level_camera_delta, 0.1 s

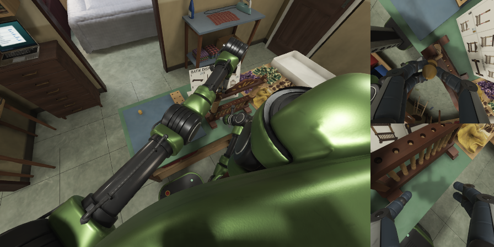R 307 712 425, 37 79 49, 93 -27 -26, 83, tips 0 -50 145, 12 50 147, -12 50 147. L 200 506 499, -1 99 -13, 25 13 96, 9, tips 0 11 142, 12 -16 146, -12 -13 146. Base. Head -26 61. Camera 853, 0 88 48, 100 0 0

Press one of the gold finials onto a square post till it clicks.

R501501502500500500501t500500500i500500500m500500500 L501501503500500500491t500473484i500527488m500525488 B500500500 E500500
